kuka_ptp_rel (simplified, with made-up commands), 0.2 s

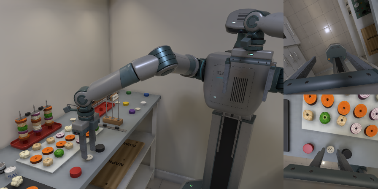R joints 106 -10 128 74 -117 -62 21, 702 -414 36, 0 0 -100, -96 -28 0, 50. L joints 115 29 -71 130 -53 98 -73, 349 95 329, 0 0 -100, 0 -100 0, 128. Torso joints 710. Base. Camera 1161 207 563, -76 -56 -32, -60 80 2

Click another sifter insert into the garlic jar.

R: PTP_REL {A1 -1.04, A2 0.17, A3 0.12, A4 -0.80, A5 0.46, A6 0.41, A7 0.30}
